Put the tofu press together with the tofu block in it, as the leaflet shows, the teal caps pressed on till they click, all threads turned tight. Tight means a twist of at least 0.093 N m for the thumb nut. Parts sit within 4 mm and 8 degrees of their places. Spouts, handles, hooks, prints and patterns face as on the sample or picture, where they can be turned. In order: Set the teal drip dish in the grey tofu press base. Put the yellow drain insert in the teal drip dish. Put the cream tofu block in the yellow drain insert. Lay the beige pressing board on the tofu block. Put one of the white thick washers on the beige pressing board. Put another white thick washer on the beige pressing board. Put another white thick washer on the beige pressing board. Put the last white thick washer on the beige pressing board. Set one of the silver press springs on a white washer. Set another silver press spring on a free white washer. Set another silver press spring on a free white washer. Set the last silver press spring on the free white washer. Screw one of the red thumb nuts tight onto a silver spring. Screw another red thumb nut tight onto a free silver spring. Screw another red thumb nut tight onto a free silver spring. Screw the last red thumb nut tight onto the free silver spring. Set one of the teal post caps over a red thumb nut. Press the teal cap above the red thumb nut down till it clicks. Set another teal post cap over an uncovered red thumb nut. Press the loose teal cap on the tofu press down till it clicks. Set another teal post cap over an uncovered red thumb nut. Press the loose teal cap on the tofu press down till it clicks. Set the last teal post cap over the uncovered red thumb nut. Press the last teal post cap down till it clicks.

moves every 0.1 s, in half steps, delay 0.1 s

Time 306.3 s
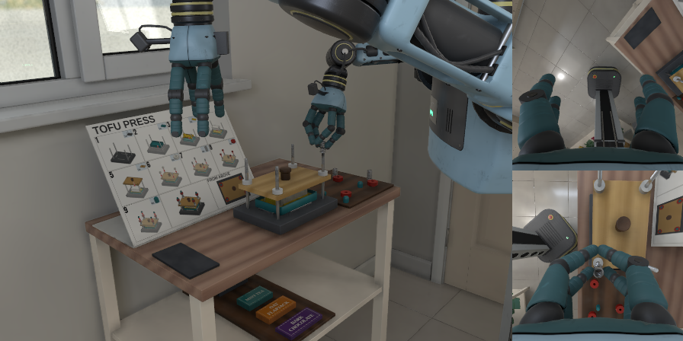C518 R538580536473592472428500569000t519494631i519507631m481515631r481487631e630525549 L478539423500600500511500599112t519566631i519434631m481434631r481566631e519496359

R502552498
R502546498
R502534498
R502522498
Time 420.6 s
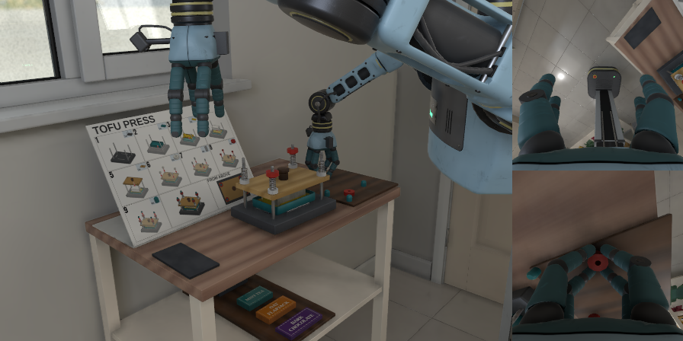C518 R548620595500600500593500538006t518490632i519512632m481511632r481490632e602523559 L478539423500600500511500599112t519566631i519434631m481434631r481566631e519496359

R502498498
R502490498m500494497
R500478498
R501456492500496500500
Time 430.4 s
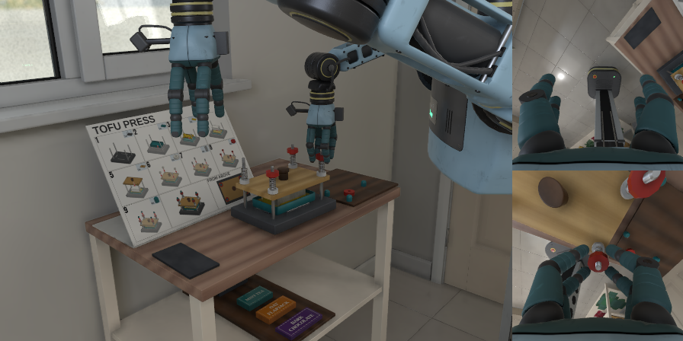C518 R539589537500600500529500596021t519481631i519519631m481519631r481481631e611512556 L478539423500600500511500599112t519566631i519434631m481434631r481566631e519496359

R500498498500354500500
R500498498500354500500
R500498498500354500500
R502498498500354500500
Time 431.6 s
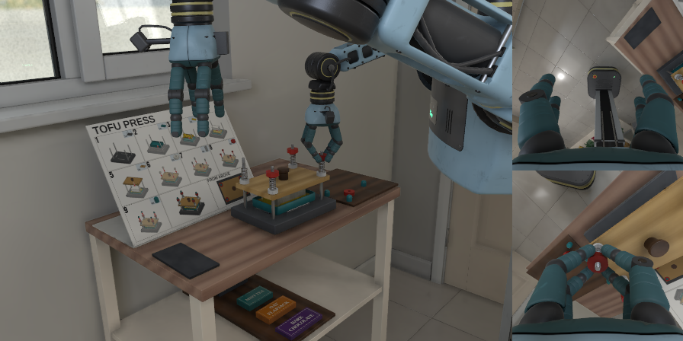C518 R540588537500600500401500490005t519490631i519512631m481512631r481487632e611513556 L478539423500600500511500599112t519566631i519434631m481434631r481566631e519496359

Ri500494500m500494500
Ri500494499m500493499r500500499
R500500498500524500500t500506497i500494497m500493497r500509497
R503500496500566500500i500493497m500492496r500510497
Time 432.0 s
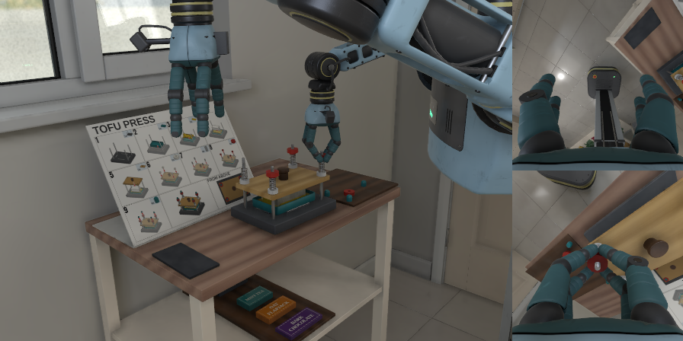C518 R539588537500600500401500489000t519493632i519508632m481510633r481486632e611513556 L478539423500600500511500599112t519566631i519434631m481434631r481566631e519496359

R503500496500604500500i500494497
R503500496500628500500
R503500496500638500500
R503498496500640500500
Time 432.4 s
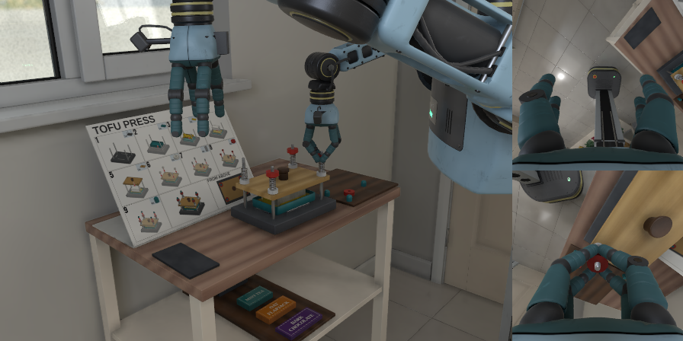C518 R539589538500600500406500534000t519495631i519508631m481509632r481490631e611512556 L478539423500600500511500599112t519566631i519434631m481434631r481566631e519496359

R503498496502642500500e500506502
R503498496502642500500
R502500498500642500500
R502500498500642500500
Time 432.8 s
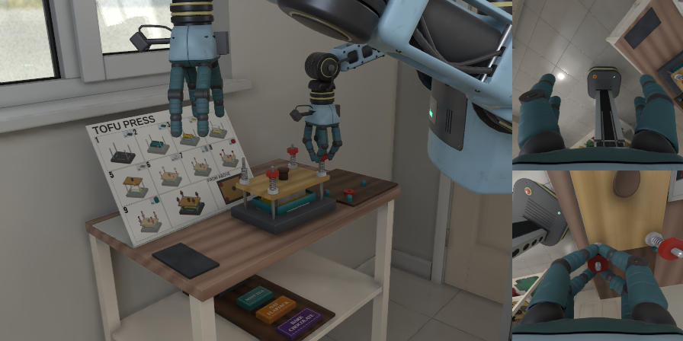C518 R539589537500600500458500591000t519495631i519508631m481509632r481491631e611513556 L478539423500600500511500599112t519566631i519434631m481434631r481566631e519496359

R503498496500642500500
R503498496500642500500
R503498496500642500500
R503500496500642500500
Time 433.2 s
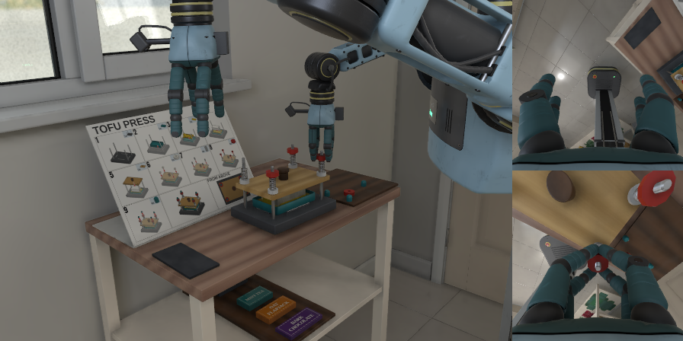C518 R539589538500600500535500594000t519495631i519508631m481509632r481491631e611512556 L478539423500600500511500599112t519566631i519434631m481434631r481566631e519496359

R503500496500640500500e500508502
R503498496500640500500
R503498496500642500500
R503498496500642500500
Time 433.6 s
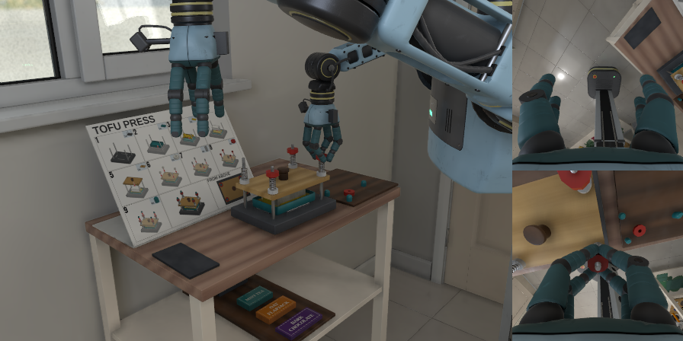C518 R539589538500600500591500542000t519495631i519508631m481509631r481491631e611512556 L478539423500600500511500599112t519566631i519434631m481434631r481566631e519496359

R503500496500642500500
R501500496500642500500
R501498496500642500500
R501498496500642500500
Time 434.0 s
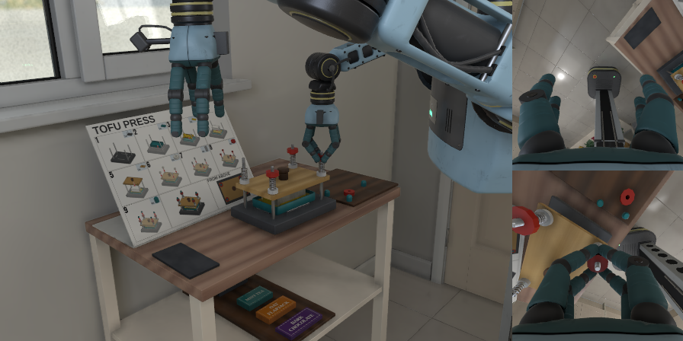C518 R539589538499600500593500464000t519495631i519508631m481508631r481491631e611512556 L478539423500600500511500599112t519566631i519434631m481434631r481566631e519496359

R501498496500642500500
R501500496500642500500e498506502
R501500496500642500500
R501498496500642500500
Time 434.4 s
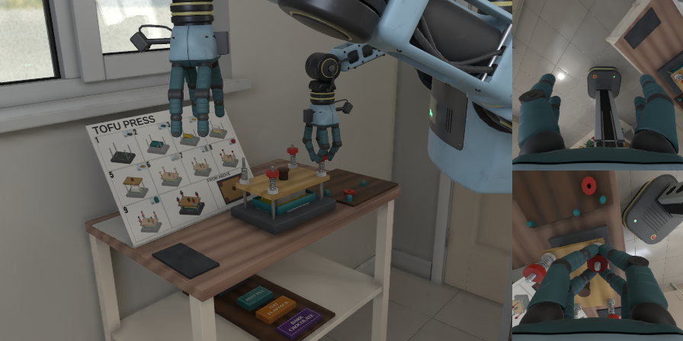C518 R539589538500600500540500409000t519495631i519508631m481508631r481491631e611511556 L478539423500600500511500599112t519566631i519434631m481434631r481566631e519496359

R501498496500640500500
R501498496500640500500
R503500496500618500500t499503498i500495498m500495498r500504498
R502500498500576500500t499497499i500502499m500502499r500499499
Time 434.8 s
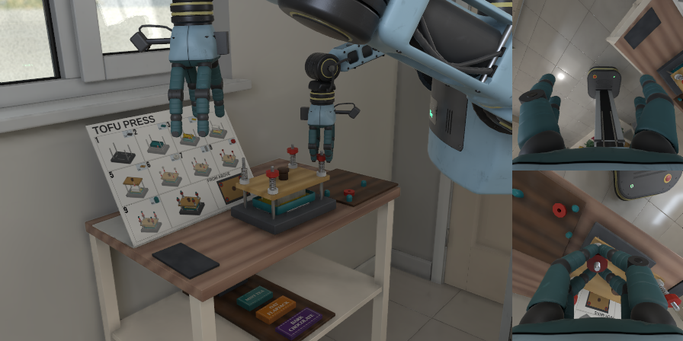C518 R539589537500600500464500407000t519494631i519508631m481508631r481491631e610512556 L478539423500600500511500599112t519566631i519434631m481434631r481566631e519496359

Rt499490500i500508500m500508500r500493500
R502498498t499488500i500511500m500510500r500491500
R502498498500504502500t500488500i500511500m500510500r500490500
Rt500494500i500506500m500506500r500492501
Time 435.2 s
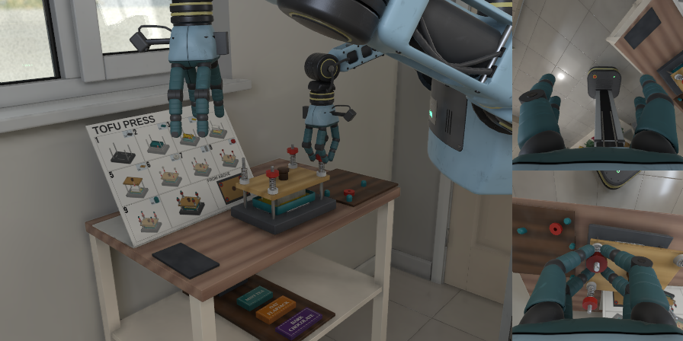C518 R539589537500600500436500423011t519486631i519513631m481514631r481487630e610511556 L478539423500600500511500599112t519566631i519434631m481434631r481566631e519496359

Rt500499500i500502500m500502500r500497500
R500498498500500500500r500500501
R500498498500476500500r500501500
R500498498500436500500
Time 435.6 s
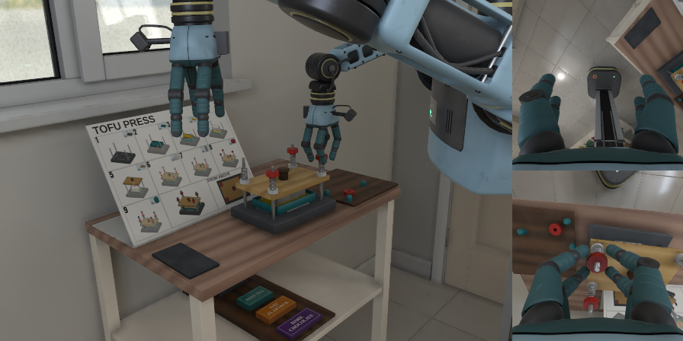C518 R539589537500600500435500424022t519481631i519519631m481519631r481480631e611511555 L478539423500600500511500599112t519566631i519434631m481434631r481566631e519496359

R503498496500396500500e500508502
R503498496500374500500
R503498496500364500500
R502500498500362500500
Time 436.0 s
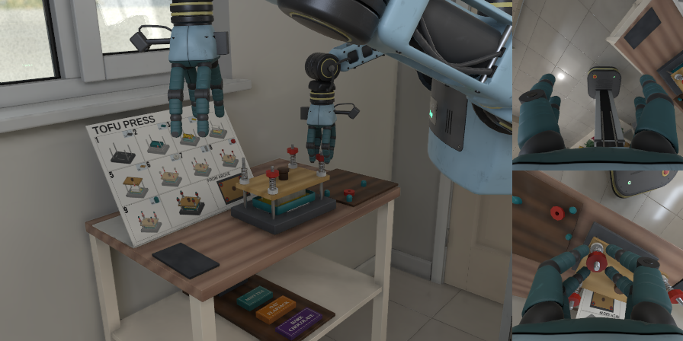C518 R539589537500600500475500403021t518481631i519519631m481519631r481481631e611512556 L478539423500600500511500599112t519566631i519434631m481434631r481566631e519497359

R502498498502362500500
R502498498502362500500
R502498498502360500500
R502500498500360500500e500506502
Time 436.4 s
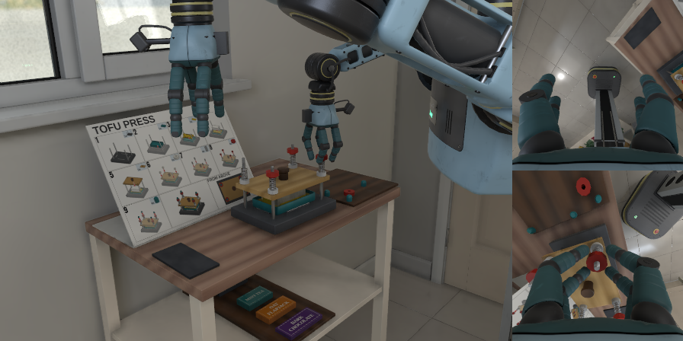C518 R539589537500600500549500413021t518481631i519519631m481519631r481481631e611512556 L478539423500600500511500599112t519566631i519434631m481434631r481566631e519496359

R502500498500360500500
R502498498500362500500
R502498498500362500500
R500498498500362500500
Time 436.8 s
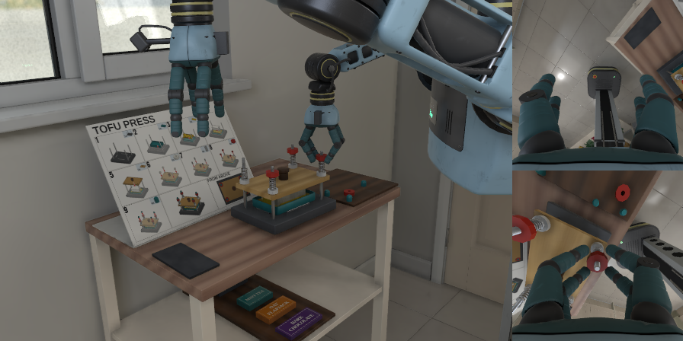C518 R539589537500600500596500473021t518481631i519519631m481519631r481481631e611512556 L478539423500600500511500599112t519566631i519434631m481434631r481566631e519497359

R500498498500360500500
R502498498500360502500
R502498498500360502500e502506500
R502498498500362502500
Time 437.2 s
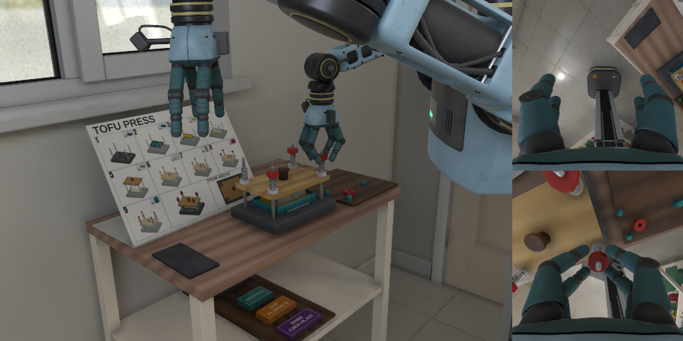C518 R539589537500600500588500548021t518481631i519519631m481519631r481481631e610512556 L478539423500600500511500599112t519566631i519434631m481434631r481566631e519497359

R502498498500362500500
R502498498502362500500
R502500498502360500500
R502500498500360500500
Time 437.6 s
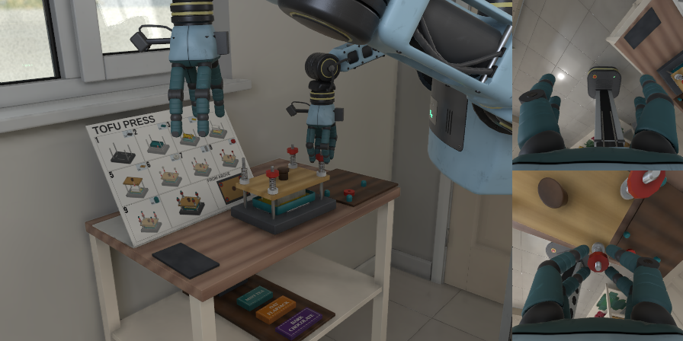C518 R539589537500600500529500596021t518481631i519519631m481519631r481481631e611512556 L478539423500600500511500599112t519566631i519434631m481434631r481566631e519496359

R502498498500360500500
R502498498500362500500
R500498498500362500500e499510504
R500498498500362500500
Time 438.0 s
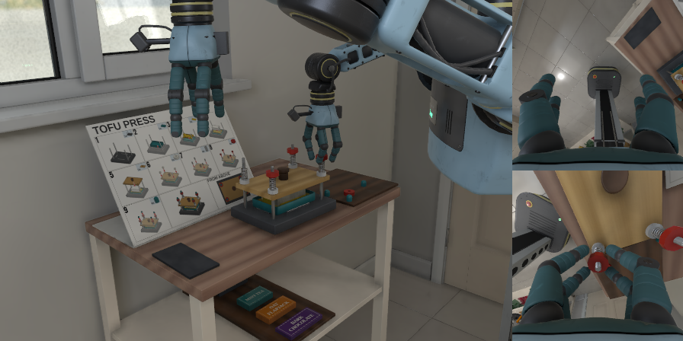C518 R540589537500600500454500589021t518481631i519519631m481519631r481481631e611512556 L478539423500600500511500599112t519566631i519434631m481434631r481566631e519496359

R500498498500360500500
R503498496500360500500
R503500496500378500500t500505500i500496500m500495500r500505500
R503498496500408500500
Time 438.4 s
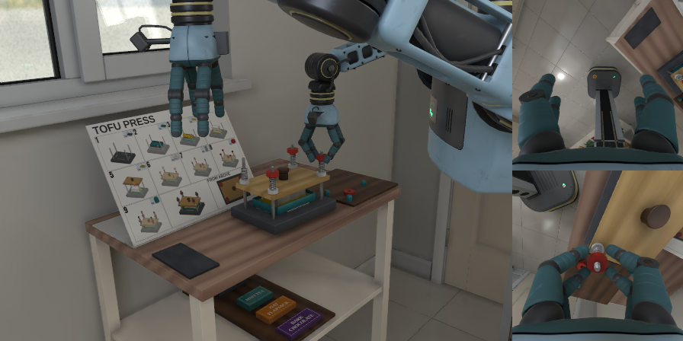C518 R539589537500600500405500531021t518481631i519519631m481519631r481481631e611513556 L478539423500600500511500599112t519566631i519434631m481434631r481566631e519496359

R502498498500444500500t500505500i500496500m500495500r500505500
R502498498500472500500t500505500i500496500m500495500r500505500
Rt500505500i500496500m500495500r500505500
Rt500505500i500496500m500495500r500505500
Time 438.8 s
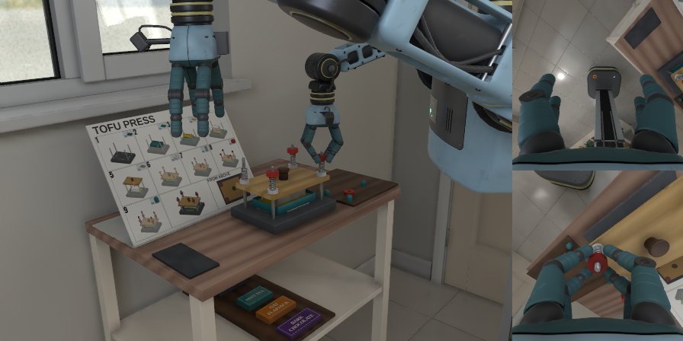C518 R539589537500600500400500490011t518487631i519515631m481514631r481486631e611512556 L478539423500600500511500599112t519566631i519434631m481434631r481566631e519496359

Rt500505500i500496500m500494500r500506500
Rt500505500i500496500m500493499r500506499
R500500498500508500500t500505500i500496500m500492499r500507499
R500500498500544500500i500495500r500507499
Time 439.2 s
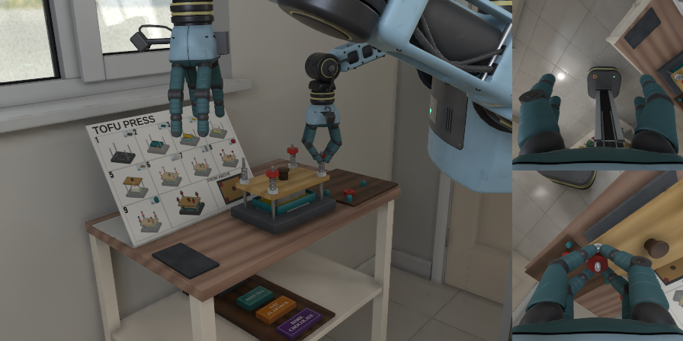C518 R540589537500600500401500489002t519492632i519510631m481512632r481489632e611512556 L478539423500600500511500599112t519566631i519434631m481434631r481566631e519496359

R500500498500586500500i500495500
R502500498500618500500t500505498i500496498m500492497r500507497
R502500498500634500500t500506497i500495497m500490496r500509496e500506500
R503500496500640500500
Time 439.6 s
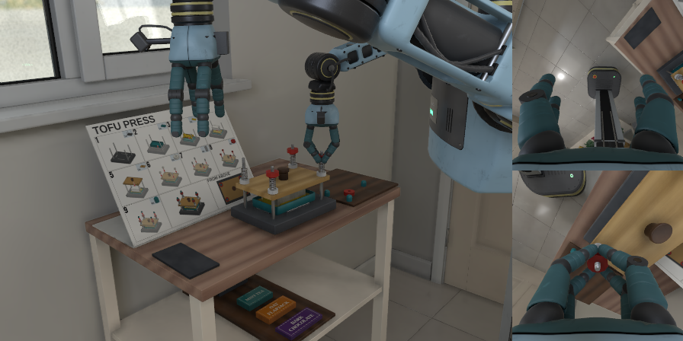C518 R539589537500600500403500524000t519493632i519508632m481510633r481490633e611512556 L478539423500600500511500599112t519566631i519434631m481434631r481566631e519496359

R501500496500642500500i500494498m500490496
R500500498500642500500
R500500498500642500500
R502500498500642500500
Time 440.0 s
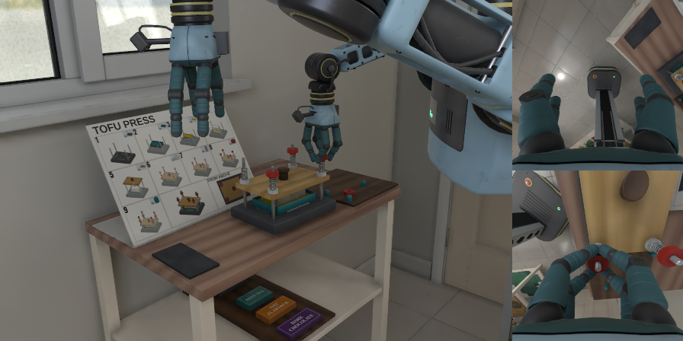C518 R539589537500600500449500586000t519494631i519508631m481510633r481491632e611513556 L478539423500600500511500599112t519566631i519434631m481434631r481566631e519497359

R502500498500642500500
R502500498500642500500e500506502
R503500496502642500500
R503500496502642500500
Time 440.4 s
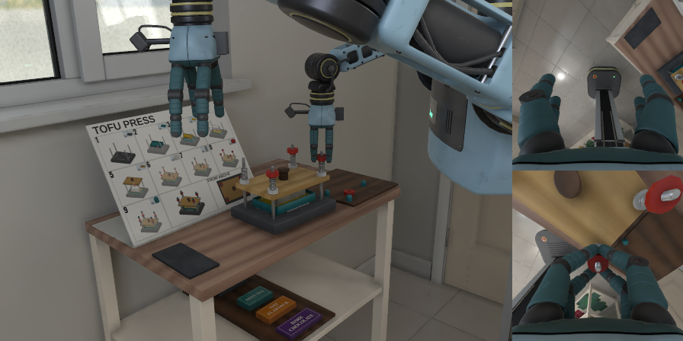C518 R539589538500600500525500597000t519494631i519508631m481509632r481492632e611512556 L478539423500600500511500599112t519566631i519434631m481434631r481566631e519496359

R503500496500642500500
R503500496500642500500
R503498496500642500500
R503498496500642500500
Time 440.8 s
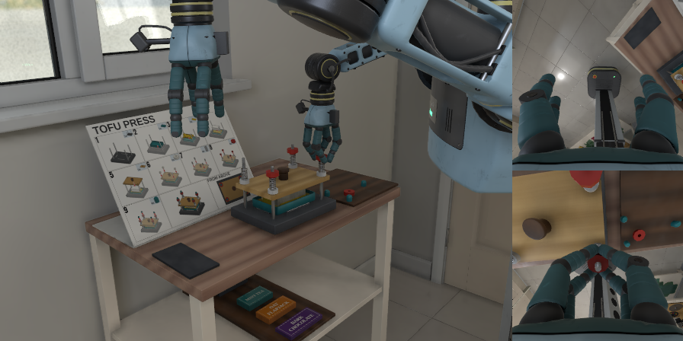C518 R539589538500600500586500550000t519494631i519508631m481509632r481492632e611512556 L478539423500600500511500599112t519566631i519434631m481434631r481566631e519496359

R503500496500642500500
R503500496500642500500
R503500496500642500500e498506502
R501498496500642500500
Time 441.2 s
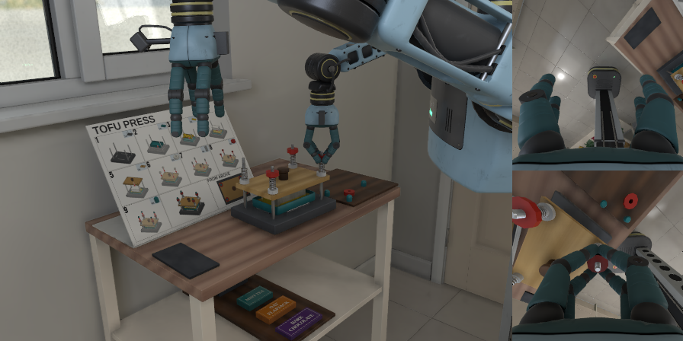C518 R539589538500600500597500474000t519494631i519508631m481508632r481492632e611512556 L478539423500600500511500599112t519566631i519434631m481434631r481566631e519496359

R501498496500642500500
R503500496500642500500
R503500496500642500500
R501500496500642502500
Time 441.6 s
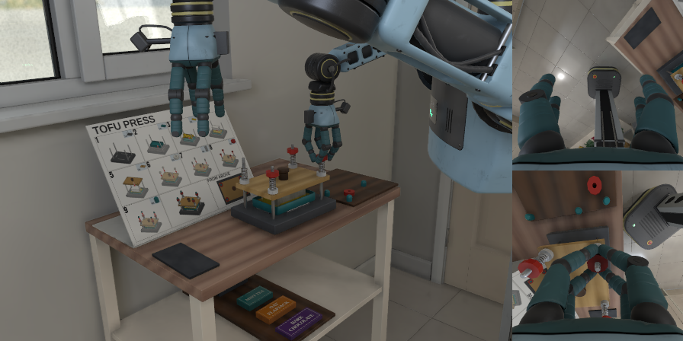C518 R539589538500600500550500413000t519494631i519508631m481508632r481492632e610512556 L478539423500600500511500599112t519566631i519434631m481434631r481566631e519496359

R501498496500642502500
R501498496500642502500e500502500
R501500496498634500500
R501500496498598500500t499501499i500499499m500497498r500503498
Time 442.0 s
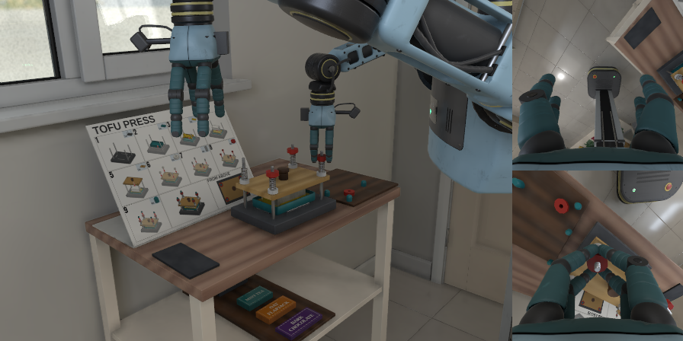C518 R539589538500600500473500404000t519494631i519507631m481508632r481491632e610511556 L478539423500600500511500599112t519566631i519434631m481434631r481566631e519496359

Rt499493500i500506500m500505499r500496499
R503498496500522500500t499488499i500511500m500510499r500491499
Rt500488499i500511500m500510499r500491499
R502498498t500490500i500508500m500509500r500491500
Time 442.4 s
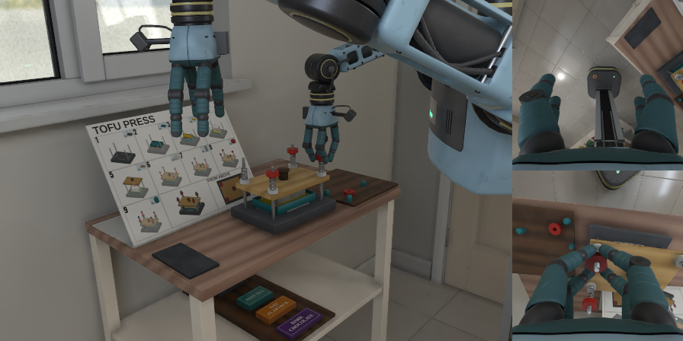C518 R539589537500600500436500423007t519489631i519511631m481512631r481488631e610512556 L478539423500600500511500599112t519566631i519434631m481434631r481566631e519497359

Rt500496500m500504500r500493500
Rt500500501i500501500m500501500r500498500
R502498498500492500500t500501500r500501500
R502498498500454500500t500501500
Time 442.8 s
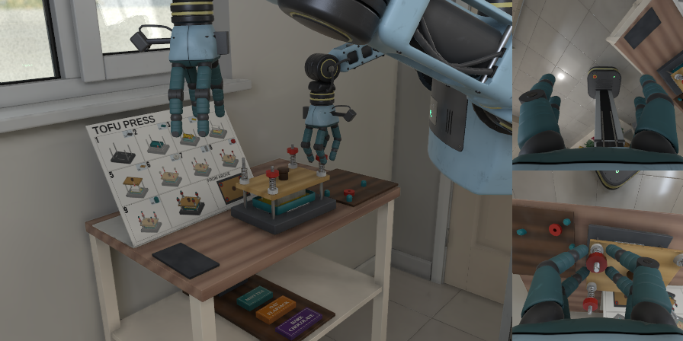C518 R539589537500600500435500424023t519480631i519519631m481519631r481480631e610512556 L478539423500600500511500599112t519566631i519434631m481434631r481566631e519497359

R502498498500410500500t500501500
R502498498502376502500
R502498498502360502500e500504500
R502498498500354500500
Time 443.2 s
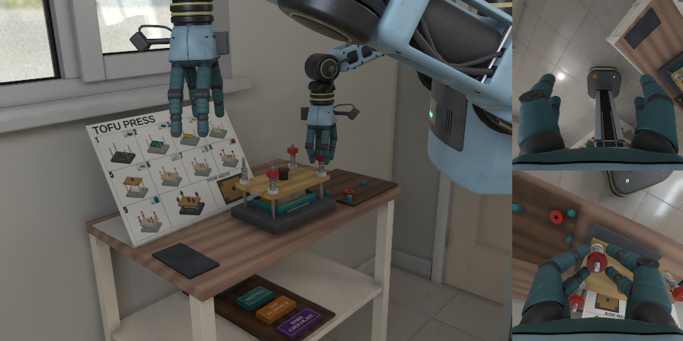C518 R539589537500600500468500405021t519481631i519519631m481519631r481481631e610511556 L478539423500600500511500599112t519566631i519434631m481434631r481566631e519497359

R502498498500352500500
R500500498500352500500
R500498498500352500500
R502498498502352500500
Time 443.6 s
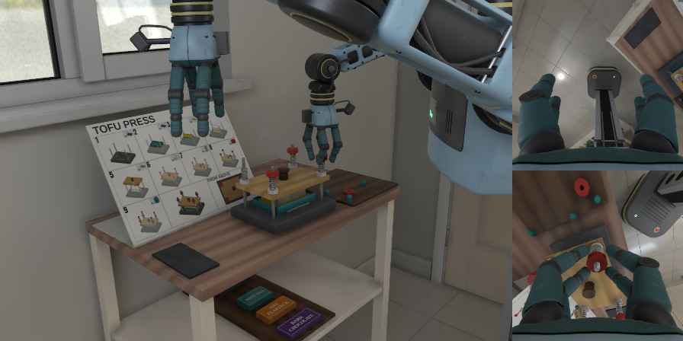C518 R539589537500600500547500412021t519481631i519519631m481519631r481481631e611512556 L478539423500600500511500599112t519566631i519434631m481434631r481566631e519497359

R502498498502352500500e500506502
R502498498500352500500
R503498496500352500500
R502498498500352500500
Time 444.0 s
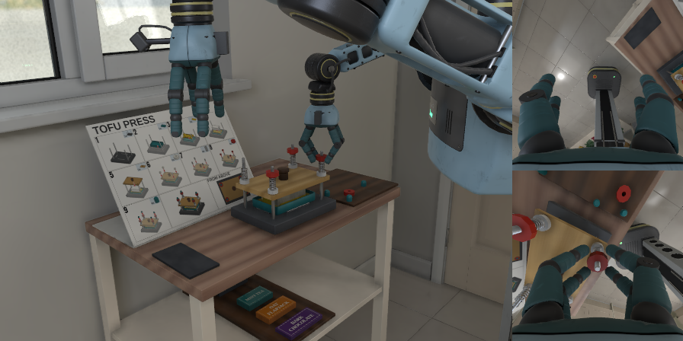C518 R539589537500600500597500475021t519481631i519519631m481519631r481481631e610512556 L478539423500600500511500599112t519566631i519434631m481434631r481566631e519496359

R502498498500352502500
R500498498500352502500
R500498498500352502500e500508502
R502498498500352500500
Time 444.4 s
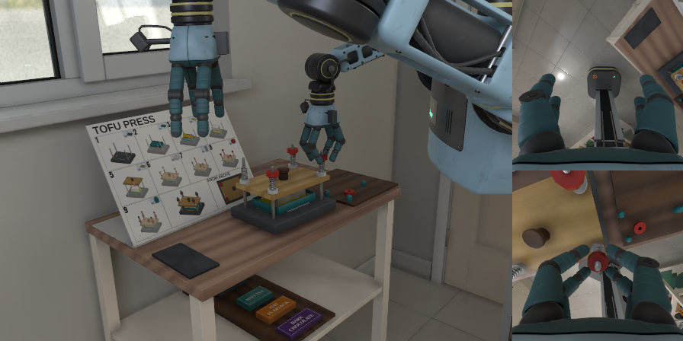C518 R539589537500600500584500554021t519481631i519519631m481519631r481481631e611512556 L478539423500600500511500599112t519566631i519434631m481434631r481566631e519496359

R502498498500352500500
R502498498500352500500
R503498496500352500500
R503498496500352500500
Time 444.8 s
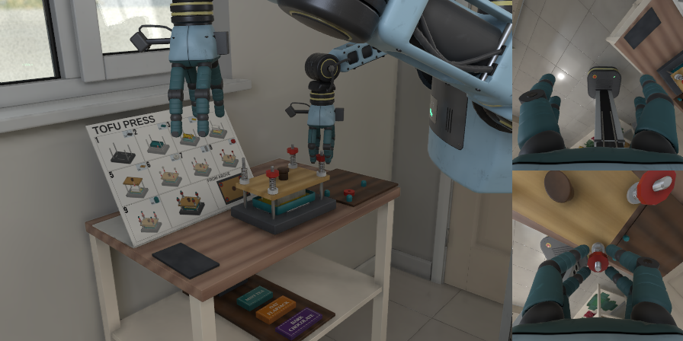C518 R539589537500600500517500598021t519481631i519519631m481519631r481481631e611512556 L478539423500600500511500599112t519566631i519434631m481434631r481566631e519496359

R502498498500352500500
R502498498500352500500e500508502
R502498498500356500500t500505500i500495500m500495500r500504500
R500498498500386502500
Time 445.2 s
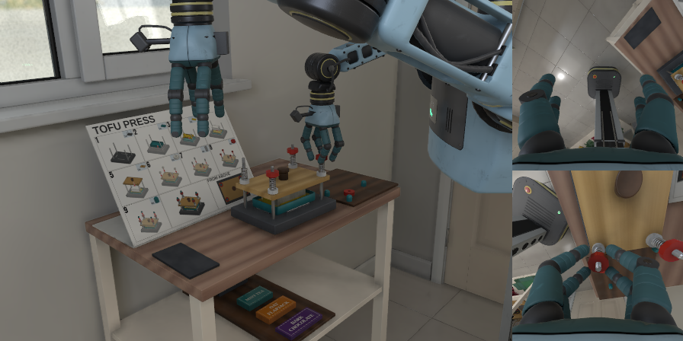C518 R540589537500600500439500580021t519481631i519519631m481519631r481481631e611512556 L478539423500600500511500599112t519566631i519434631m481434631r481566631e519496359

R500498498500422500500t500506500i500495500m500495500r500504500
R502500498500458500500t500506500i500495500m500495500r500504500
Rt500506500i500495500m500495500r500504500
Rt500506500i500495500m500495500r500504500
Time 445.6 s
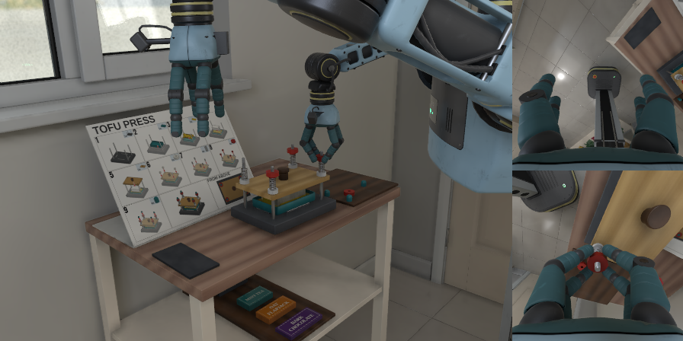C518 R539589537500600500408500538009t519488631i519513631m481514631r481486631e611513556 L478539423500600500511500599112t519566631i519434631m481434631r481566631e519496359

R502498498t500500499i500495500m500500499r500504500
Rt500502499i500498499m500498499r500501500
Rt500505498i500495497m500493497r500504498
R500498498500522500500m500493498
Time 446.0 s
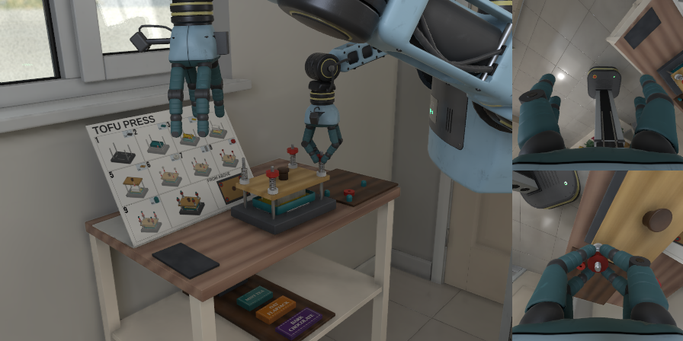C518 R539589537500600500406500535004t519490631i519510632m481513631r481488631e611513556 L478539423500600500511500599112t519566631i519434631m481434631r481566631e519496359

R502498498500562500500i500495498r500504498
R502498498500602500500
R502498498500624500500
R502498498502634500500
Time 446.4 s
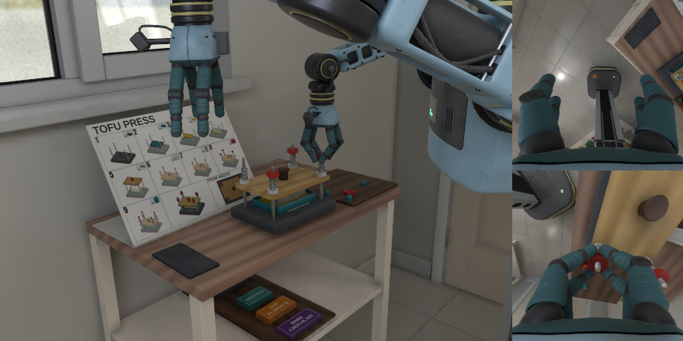C518 R539589537500600500419500559002t519492631i519510631m481511631r481489631e611513556 L478539423500600500511500599112t519566631i519434631m481434631r481566631e519496359

R502498498502636500500
R502498498502636500500e500502500
R503498496500636500500
R503498496500636502500
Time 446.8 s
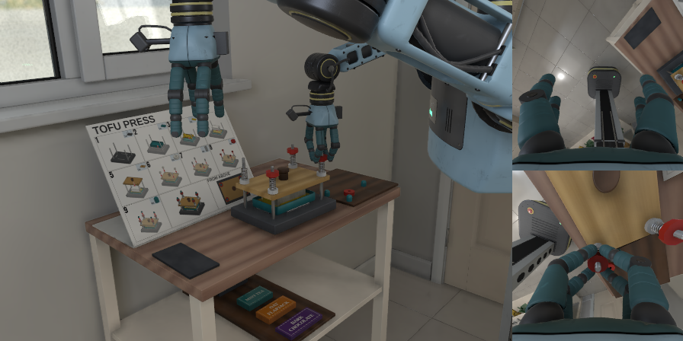C518 R539589537500600500480500598002t519492631i519510631m481511631r481489631e610512556 L478539423500600500511500599112t519566631i519434631m481434631r481566631e519496359

R503498496500638500500
R503498496500638500500e500502502
R503498496500638500500
R503498496500614500500
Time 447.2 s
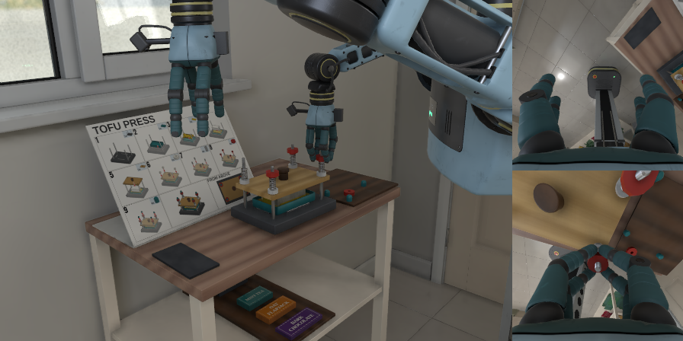C518 R539589538500600500554500584000t519493631i519508630m481512631r481490630e611512556 L478539423500600500511500599112t519566631i519434631m481434631r481566631e519497359

R503498496500574500500
hold
hold
hold
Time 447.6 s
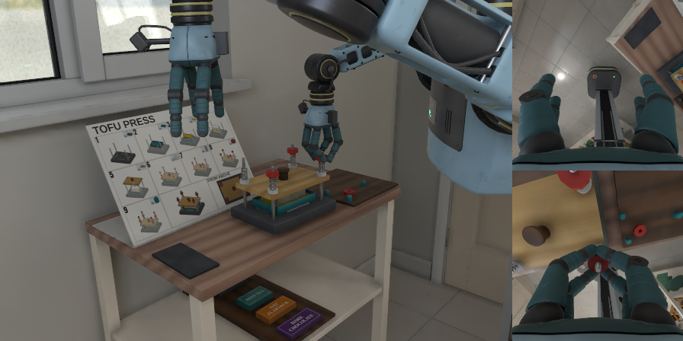C518 R539589538500600500587500549000t519493631i519505629m481511631r481494629e611512556 L478539423500600500511500599112t519566631i519434631m481434631r481566631e519496359

hold
Rm500496498r500499500
Rt500501500m500499500
Rt500499500i500501500m500501500
Rt500497500i500504500m500503500r500496500
Rt500495500i500506501m500505500r500494501
Rt500488500i500514502m500511500r500485502
Ri500518502m500508500r500482503
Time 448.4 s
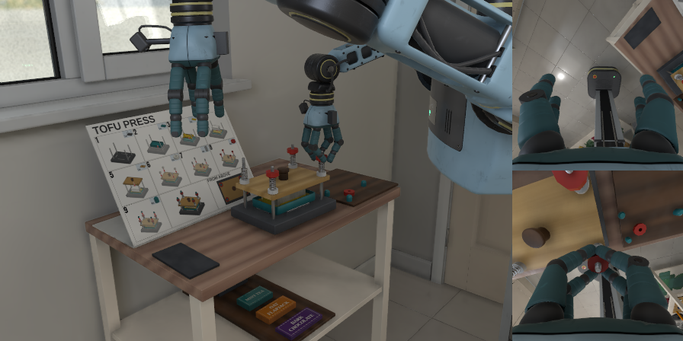C518 R539589538500600500588500547000t519490631i519505628m481513631r481493628e610512556 L478539423500600500511500599112t519566631i519434631m481434631r481566631e519496359

Rt500494500i500520503m500503500r500479503
Ri500519502r500487502
Ri500507501r500500501
Ri500498500r500506500
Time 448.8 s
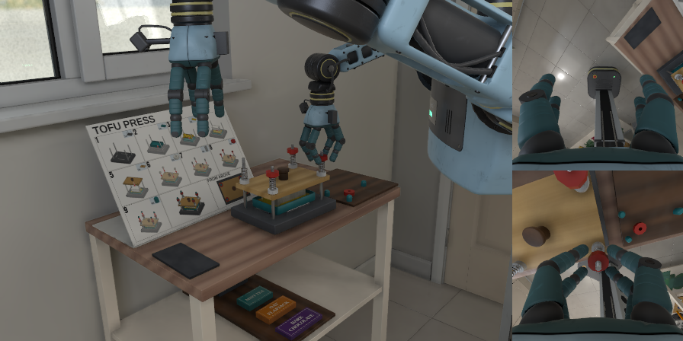C518 R539589537500600500588500547026t519480631i519523631m481520631r481475631e611512556 L478539423500600500511500599112t519566631i519434631m481434631r481566631e519496359

Ri500494500
hold
hold
hold
